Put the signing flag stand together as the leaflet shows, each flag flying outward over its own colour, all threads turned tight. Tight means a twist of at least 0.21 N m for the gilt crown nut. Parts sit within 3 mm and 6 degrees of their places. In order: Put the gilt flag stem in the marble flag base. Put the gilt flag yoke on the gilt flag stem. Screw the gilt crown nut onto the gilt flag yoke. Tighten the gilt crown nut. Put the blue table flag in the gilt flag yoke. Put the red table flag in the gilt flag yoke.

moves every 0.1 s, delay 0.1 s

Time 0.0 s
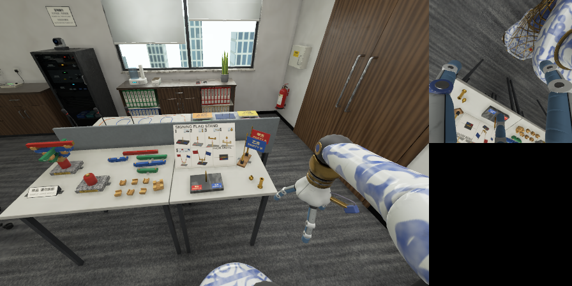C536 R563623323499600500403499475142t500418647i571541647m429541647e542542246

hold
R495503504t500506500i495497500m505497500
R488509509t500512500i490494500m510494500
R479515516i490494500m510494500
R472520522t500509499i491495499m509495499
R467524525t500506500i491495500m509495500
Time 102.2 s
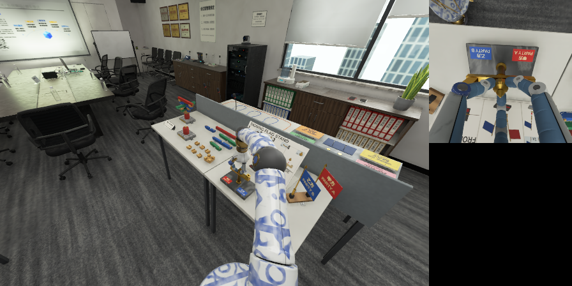C536 R531671418501600500487500599022t500482646i517508646m485511646e535585340

R501498500501547500500
R501498500501542500500
R501498500501536500500i481494491m515488491
R501498500501532500500
R501498500501528500500
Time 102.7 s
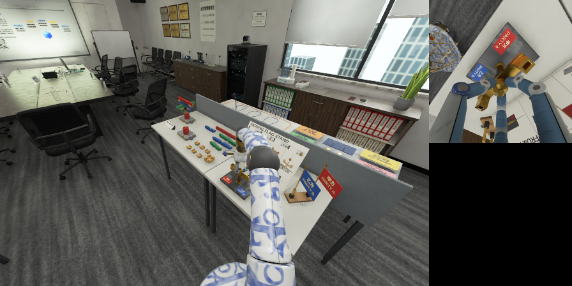C536 R531672418501600499566500575022t500481646i517508646m485511646e530585340

R501498500501526500500
R501498500501523500500
R501498500501521500500
R501498500500519500500
R501498500500518500500
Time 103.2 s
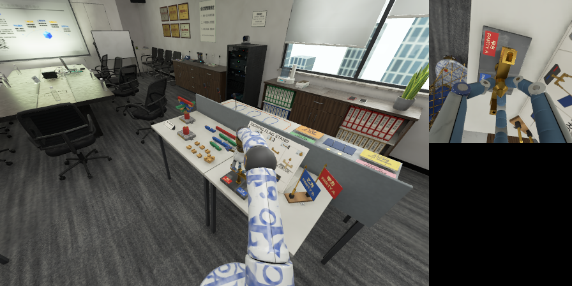C536 R531672418500600499593500536022t500481646i517508646m484511646e528584341

R501498500500517500500
R501498499501517500500i481495491
R501498499501517499500
R500498500500517499500
R501498500500517500500
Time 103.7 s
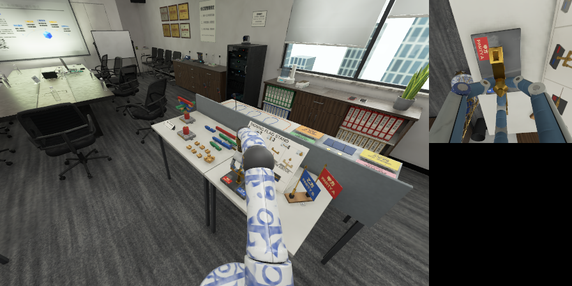C536 R531672418500600499600500504022t500481646i517508646m484511646e527584341

R501498499501517500500
R501498499501517500500
R501498500500517500500
R500498500500517500500i480496490m514487490
R500498500500516500500
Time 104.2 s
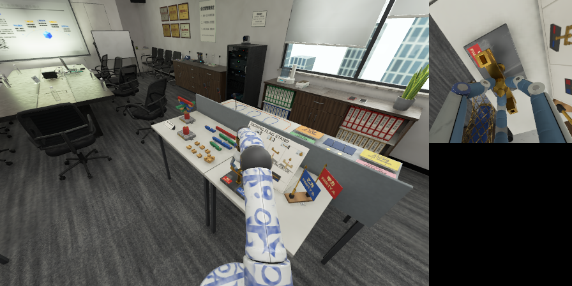C536 R532672418499600499596500472022t500482646i517508646m485512646e525585341

R500498499500512500500
R501498499500508500500
R501498500500506500500
R501498500500506499500
R500498499500506499500t501513494i480497491m514485491
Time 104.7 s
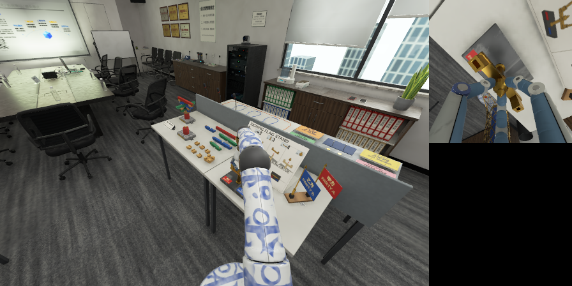C536 R531672418499600499588500453022t500482646i517508646m485512646e524585341

R500498499500506500500
R500498499500506500500
R500498499500506500500
R500498500500507500500i479498490m513485490
R501498500500507500500e503499499
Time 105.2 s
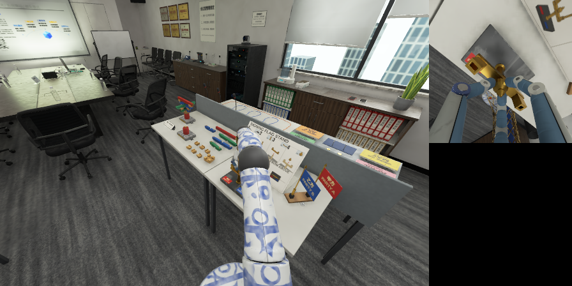C536 R531672418500600499583500445022t500482646i517508646m485512646e523585341

R501498499501506500500
R500498499500506500500
R500498500500506500500
R500498500500506500500
R500498499500507500500
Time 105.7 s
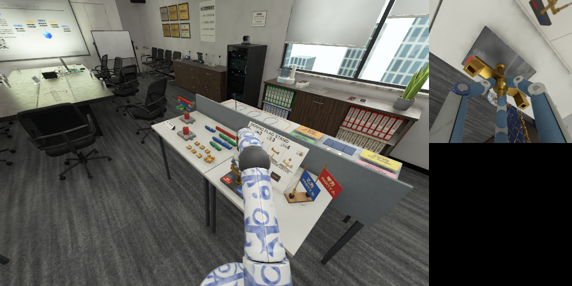C536 R531672418499600499576500435022t500482646i516509646m485512646e524585341

R500498499500507500500
R500498500500506500500t501513493i479498490m512484490
R500498500500506500500
R500498499500506500500
R500499499500498500500
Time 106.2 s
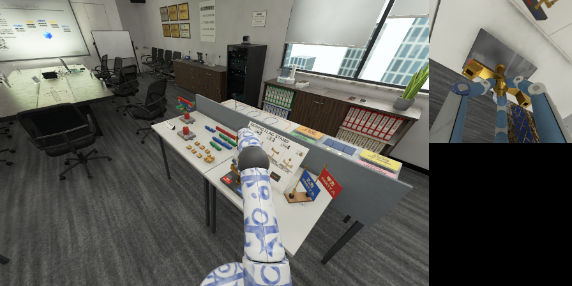C536 R531672419499600499569500427022t500482646i516509646m485512646e523585341

hold
R500499500
hold
hold
R500498499t500506497i490498496m507492496
R500497499t500499500i500499500m501500500
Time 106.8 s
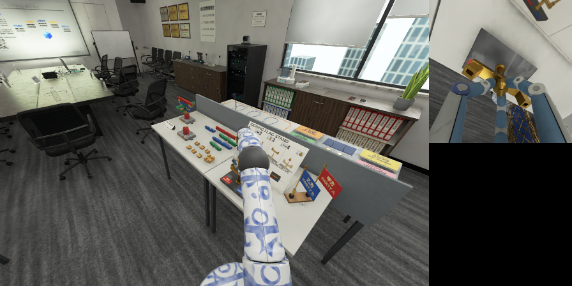C536 R531672419499600499570500429022t500482645i516509646m484512646e523585341

Ri501501500m499500500
R500494500t500499500i501502500m498501500
R500482500t500499500m498501500
R500471499t500498500i501501500m498501500
R500472499t500491500i508505500m492503500
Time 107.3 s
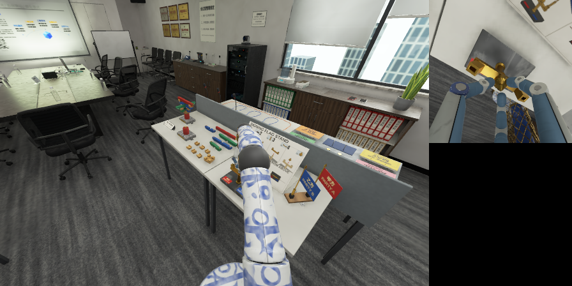C536 R531666419499600499570500429027t500479646i518511647m482513646e523584340

R500481500t500486501i513507500m488505500
R500491500
Rt500492500m492503500
Rt500497500
R500500500
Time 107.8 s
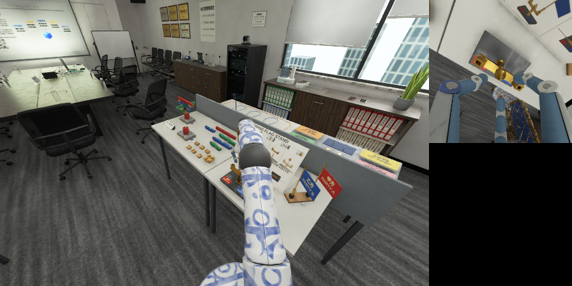C536 R531659419499600499570500429054t500465646i530517647m470518647e523581339

R501498499
R504491497502500498500
R509484493505500495500
R518488485509499492500
R529497478512499489500
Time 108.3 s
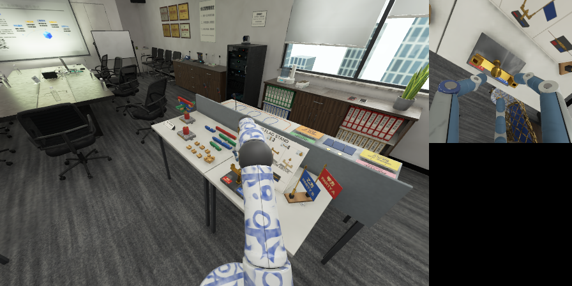C536 R535655416504600505570500429056t500464647i531518647m469518647e523576336

R533506474515498486500
R534513473518498483500
R532517474519499482500
R530519475519499483500
R527520476519498484500
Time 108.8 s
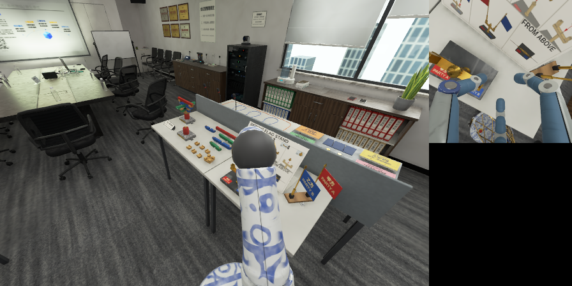C536 R553660403532588535572502431056t500464647i531518647m469518647e515557319

R527521476519498484500
R527519478519499483500e428547518
R528518479520499482500e435564524
R531518479521499482500e454573529
R534519477520499482500
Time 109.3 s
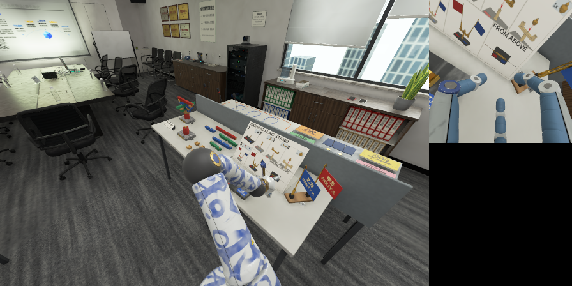C536 R570669391553556563575504434056t500464647i531518647m469518647e486573324

R538521476519499483500
R538522477518499485500
R536521482515500488500e513583522
R533520487512500490500
R523515496
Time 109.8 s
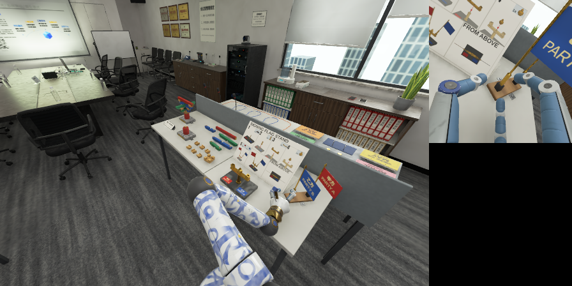C536 R589678379562518576577503436056t500464647i531518647m469518647e482615339

R514508503502500498500
R507504505
R503503504
hold
hold
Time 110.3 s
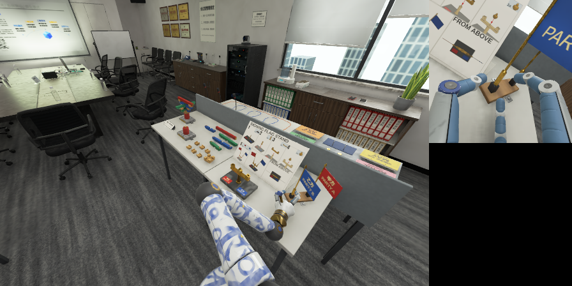C536 R595681380563513577577503437056t500464647i531518647m469518647e489627342

hold
R505499503500501500500t500505500i495497500m504498500
R509499506500502500500
R513500510500503500500t500505500m504498500
R515500512500503500500t500505500i495497500m504498500
R514502513t500505500i495497500m504498500e509505503
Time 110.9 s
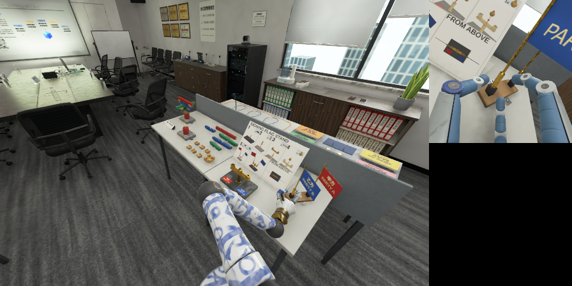C536 R599681383565513575576503434047t500469647i527515647m472516647e491626344

R512505513t500505500m504497500e510507503
R509505511t500505500i495497500m504497500e509504503
R507503507t500505500i495497500m504497500
R503501503t500505500m504498500
Rt500505500i495497500m504498500
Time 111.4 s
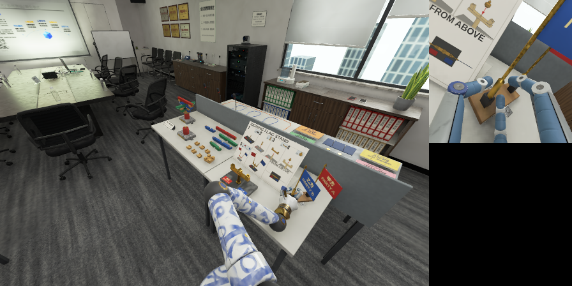C536 R605684389566513574574503433033t500477647i520512647m477513647e496628345

Rt500505500i495497500m504498500
Rt500505500i495497500m504498500
Rt500505500i495497500m504498500
Rt500499500i495497500m504498500
Ri499499499m504497500
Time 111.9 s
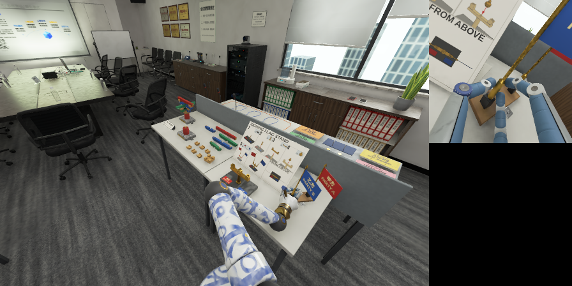C536 R605684389566513574575503433020t500482647i514508647m483510647e496628345

R500500500t500499499m504497500
Rm505497500
Rm505497500
Ri501500500m505497500
Rm506496499
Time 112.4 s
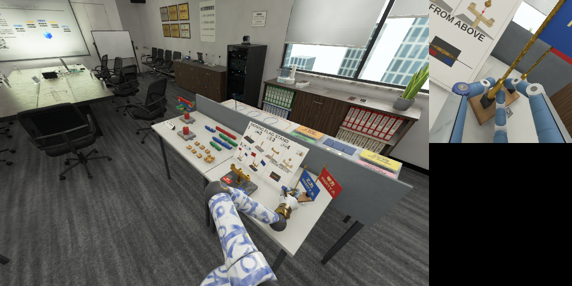C536 R605684389566513574575503433017t500481647i513508646m488508647e496628345

Rm506496499
Rm507495499
Rt500503499i497499499m505496497
Rt500509496i490494495m511492492
Rt500515493i483491490m517489486
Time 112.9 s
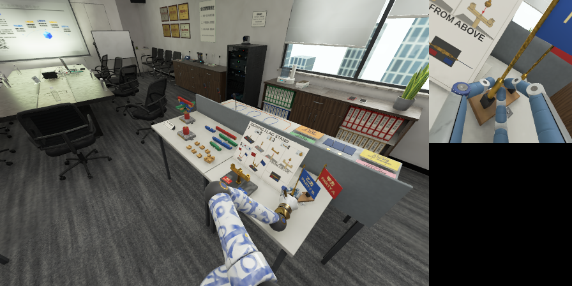C536 R605684389566513574575503433014t500480647i514508646m493506648e496628345

R500498500t500516492i483490489m518488486
R500489499i487492491m515488488
R498479498i488492492
R490470500501498500500i487492492e489480497
R482467503502495500500m514488489
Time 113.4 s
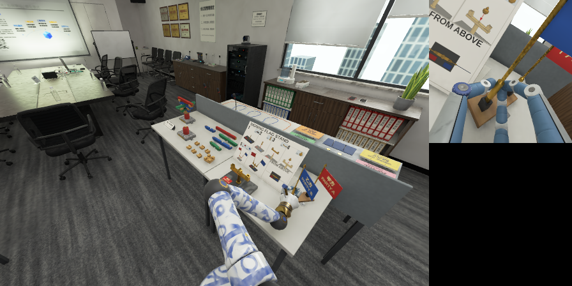C536 R605679389566513574575503433006t500482646i508505644m496505645e496624345

R472470505503492501500
R463476507504490501500e490467493
R458480509504487501500e489473492
R456483509504485502500
R456485509505485503500
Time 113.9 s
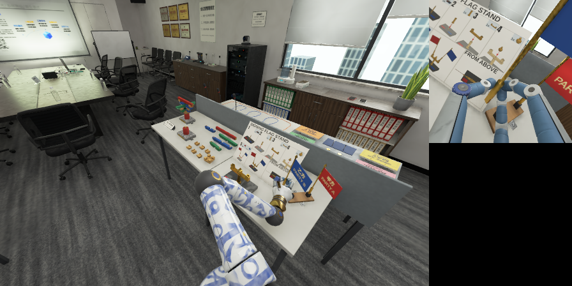C536 R588664393553510584584507446006t500482646i507505644m496505645e488610341

R456486509505484503500e496479494
R456486510505484503500e497479494
R457486510504485503500
R456487510503486502500
R458488509503488502500e487491489
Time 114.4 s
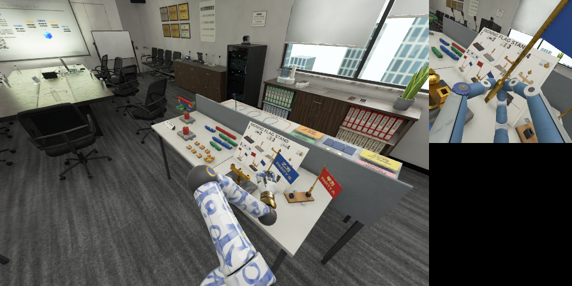C536 R563656398527504596595516473006t500482646i507505644m496505645e484600337

R463493508503491502500e486494490
R471498507502494502500e489497492
R483504506
R493508503500498500500
R498506501
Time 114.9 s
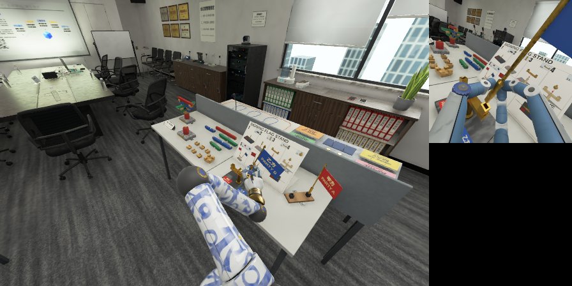C536 R545654403513501599597520487006t500482646i507505644m496505645e477597332

Rt500515493m513488490
hold
hold
hold
R500500500
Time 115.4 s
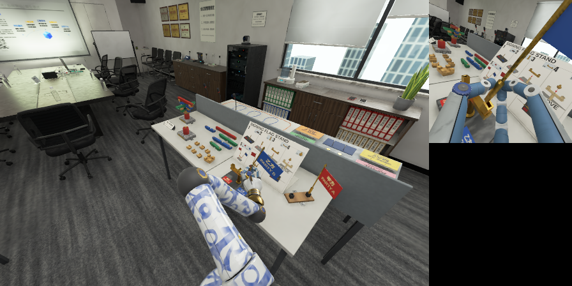C536 R545655403512501599597519488006t500483646i507505644m496505645e478598333

hold
hold
hold
R503498501497498499500
R505497501494496497500
R505498501494496497500
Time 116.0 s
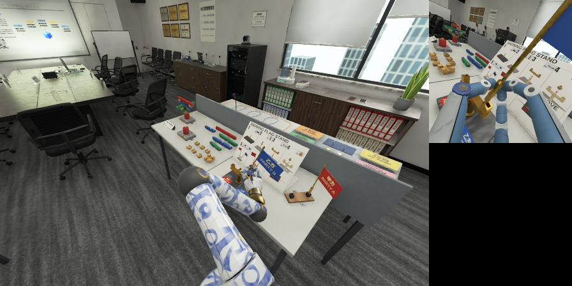C536 R545655403510504599598518489006t500483646i507505644m496505645e478597333

R504499501495497498500
R502501501497498499500
R500504501
R499506501e498508502
R499507501
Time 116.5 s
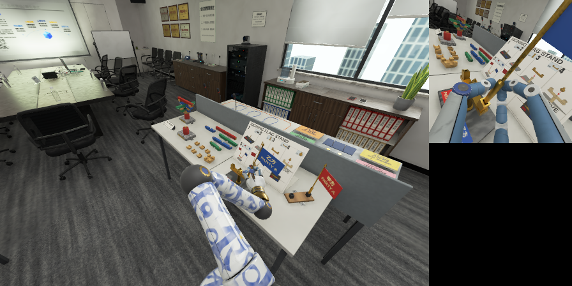C536 R546656404507510599599515492006t500483646i507505644m496505645e480596334

R499508501
R499509502
R499508502
R499507501
hold
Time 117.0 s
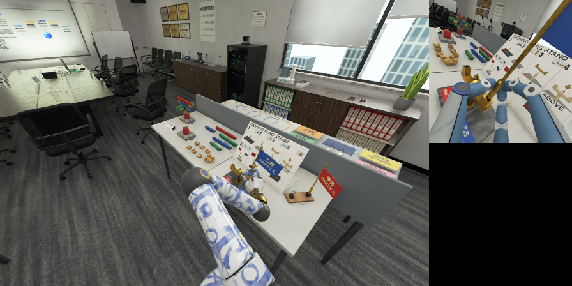C536 R546661405507510599599515492006t500483646i507505644m496505645e480601335

R500501500
hold
hold
R500500500t500512495i491494494m510491493
R499501500t500504498i497498498m503497498
R499501499t500499500i501500500m499500500
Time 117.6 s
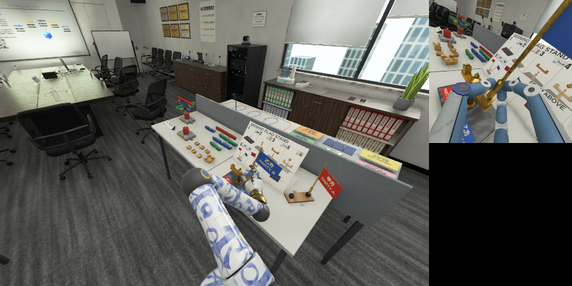C536 R546662405507510599599515492006t500482646i507505644m496505645e480601335

R500499497t500499500i501501500m499500500
R500498495t500498500i501501500m498500500
R500497492t500498500i502501500m498501500
R500495486t500494499i507503500m493503499e496500497
R500493482t500489500i515507501m482508500
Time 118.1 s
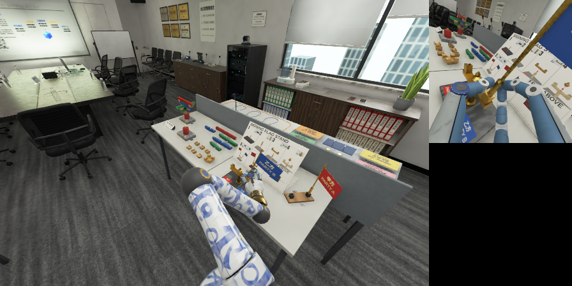C536 R545661402507510599599515492013t500479646i510507644m493507646e480601335

R500493480t500484501i519510502m478510501
R499493480t500486501i516509502m481509501
R499494482t500493500
R500495487t500499500e497500498
R500497493t500502500i502501500e499503499
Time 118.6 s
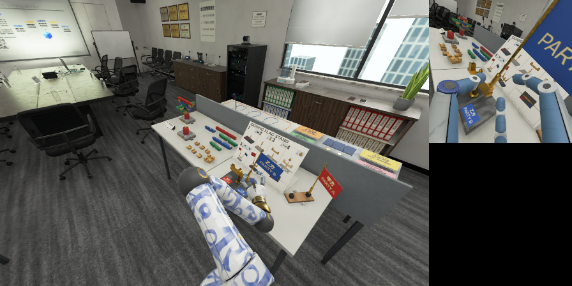C536 R545657391507510599599515492055t500462647i529517646m471518646e478598333

Rm499500500
Ri501500500m499500500
hold
R501502500
R504510500496498499500
R506520499492496497500
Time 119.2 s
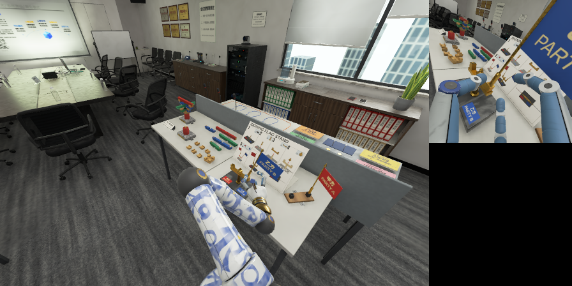C536 R545657390507510599599514492055t500464647i531518646m469518646e478599333

R507530497487492495500
R507535495485487493500e521518517
R505530492488482492500e528519519
R502520488492478491500e533517518
R499510483498475491500e537512518
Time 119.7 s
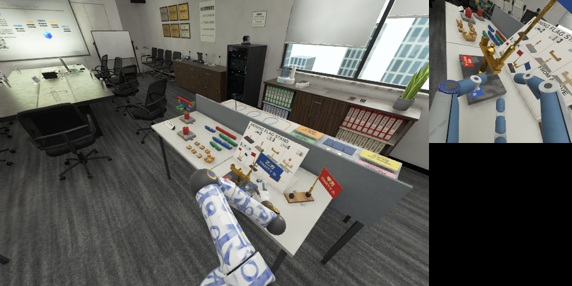C536 R548673388490530595599504509055t500464647i531518646m469518646e487608340

R498505478502475492500e550499516
R495508468505477496500e577472512
R490510459507479500500e595462504
R486503455506479505500e588470495
R484497454503478508500e572483489
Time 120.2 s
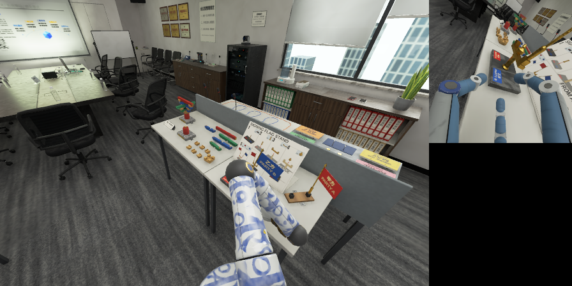C536 R544679373456529585587492548055t500464647i531518646m469518646e521601347

R485496457503480508500e556493488
R489498461503482507500e543501490
R492498469504485505500e533505491
R495499478505488503500e524506493
R498500488503493502500e514504496
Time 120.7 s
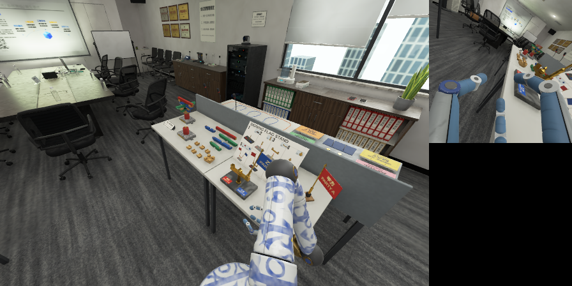C536 R536677351429516568569497572056t500464647i531518646m469518646e550599342

Re504502499
hold
hold
hold
B498496500
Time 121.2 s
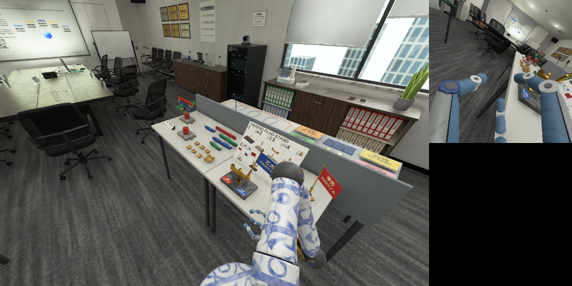C536 R535677348425513564565496576056t500464647i531518646m469518646e553600341

B494489500
B491482500
B487475500
B484469500
B482466500
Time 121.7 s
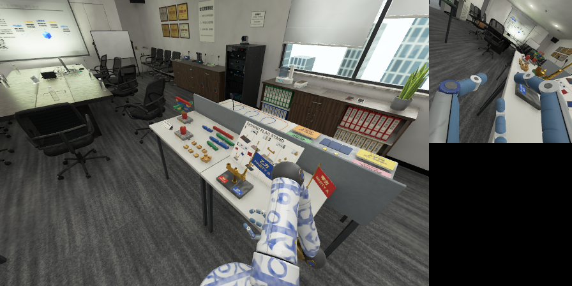C536 R536677348425513564565496576056t500464647i531518646m469518646e554600341

B481463500
B481462500
B481462500
B482464500
B483467500
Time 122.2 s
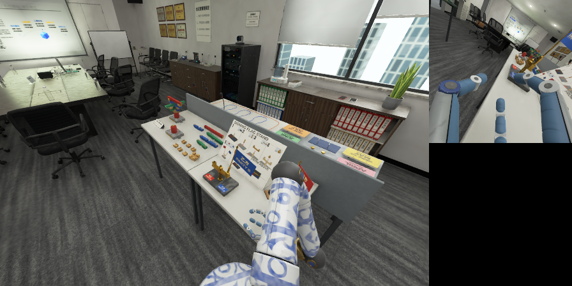C536 R535677348425513564565496576056t500464647i531518646m469518646e553600341

B486473500
B489479500
B492485500
hold
B499496500
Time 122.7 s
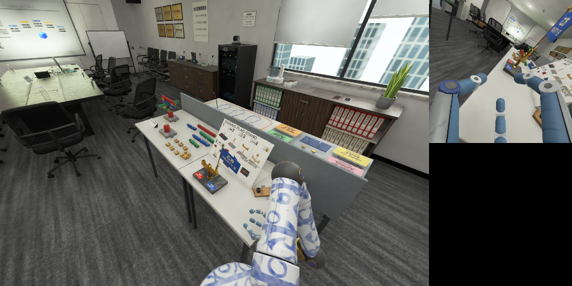C536 R535677348425513564565496576056t500464647i531518646m469518646e553600341

B498492500
B494485500
B491478500
B490472500
B488466500
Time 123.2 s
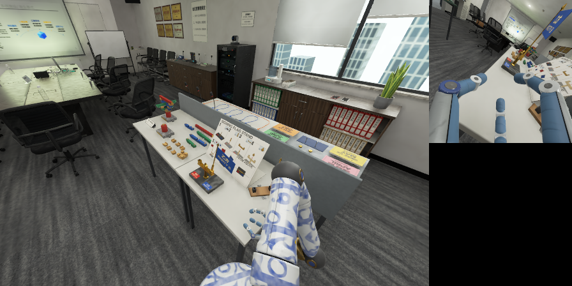C536 R535677348425513564565496576056t500464647i531518646m469518646e553600341

B486462500
B485459500
B485458500
B485457500
B485458500
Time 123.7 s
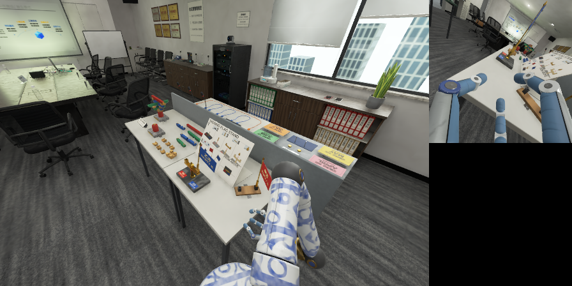C536 R535677348425513564565496576056t500464647i531518646m469518646e553600341

B486461500
B487464500
B489468500
B491474500
B493481500
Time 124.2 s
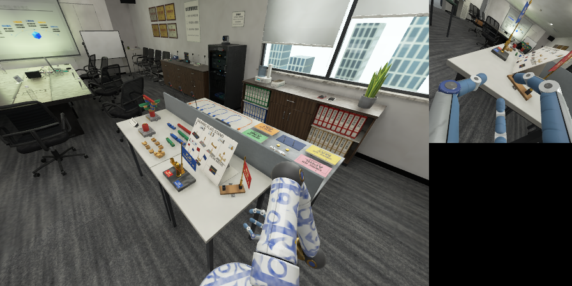C536 R535677348425513564565496576056t500464647i531518646m469518646e553600341

B495488500
hold
hold
hold
hold
